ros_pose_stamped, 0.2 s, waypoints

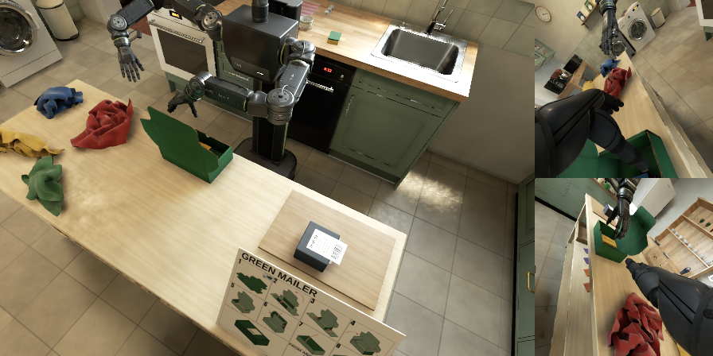R 373 -447 987, 7 11 -99, 60 79 13, 25, tips 46 87 62, 22 120 81, 4 129 86, -14 121 82, -34 105 70. L 437 -125 970, 5 -6 -100, -20 98 -6, 81, tips 12 11 103, 18 -89 104, 3 -89 106, -11 -90 102, -24 -88 86. Base. Camera 1072 589 1769, -53 -26 -81, -50 87 5
right_pose: {position: {x: 0.3734, y: -0.4470, z: 0.9866}, orientation: {x: 0.321, y: 0.945, z: 0.065, w: 0.017}}
right_gripper: {position: 0.0248}
right_thumb: {thumb_x: 0.0463, thumb_y: 0.0872, thumb_z: 0.0624}
right_index: {index_x: 0.0224, index_y: 0.1205, index_z: 0.0813}
right_middle: {middle_x: 0.0036, middle_y: 0.1287, middle_z: 0.0856}
right_ring: {ring_x: -0.0144, ring_y: 0.1214, ring_z: 0.0821}
right_little: {little_x: -0.0337, little_y: 0.1046, little_z: 0.0701}
left_pose: {position: {x: 0.4366, y: -0.1252, z: 0.9701}, orientation: {x: -0.099, y: 0.994, z: -0.030, w: 0.020}}
left_gripper: {position: 0.0806}
left_thumb: {thumb_x: 0.0124, thumb_y: 0.0108, thumb_z: 0.1031}
left_index: {index_x: 0.0177, index_y: -0.0888, index_z: 0.1043}
left_middle: {middle_x: 0.0033, middle_y: -0.0890, middle_z: 0.1056}
left_ring: {ring_x: -0.0106, ring_y: -0.0903, ring_z: 0.1023}
left_little: {little_x: -0.0236, little_y: -0.0881, little_z: 0.0856}
base: {forward: 0.0000, left: 0.0000, turn_left: 0.000}

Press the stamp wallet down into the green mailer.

right_pose: {position: {x: 0.4254, y: -0.4208, z: 0.9746}, orientation: {x: 0.290, y: 0.954, z: 0.067, w: 0.019}}
right_gripper: {position: 0.0251}
right_thumb: {thumb_x: 0.0463, thumb_y: 0.0872, thumb_z: 0.0623}
right_index: {index_x: 0.0223, index_y: 0.1207, index_z: 0.0810}
right_middle: {middle_x: 0.0036, middle_y: 0.1282, middle_z: 0.0859}
right_ring: {ring_x: -0.0146, ring_y: 0.1208, ring_z: 0.0828}
right_little: {little_x: -0.0337, little_y: 0.1049, little_z: 0.0701}
left_pose: {position: {x: 0.4465, y: -0.1010, z: 0.9694}, orientation: {x: -0.191, y: 0.980, z: -0.050, w: 0.034}}
left_thumb: {thumb_x: 0.0125, thumb_y: 0.0100, thumb_z: 0.1035}
left_index: {index_x: 0.0177, index_y: -0.0895, index_z: 0.1044}
left_middle: {middle_x: 0.0033, middle_y: -0.0892, middle_z: 0.1056}
left_little: {little_x: -0.0237, little_y: -0.0883, little_z: 0.0857}
base: {forward: 0.0000, left: 0.0001, turn_left: 0.000}
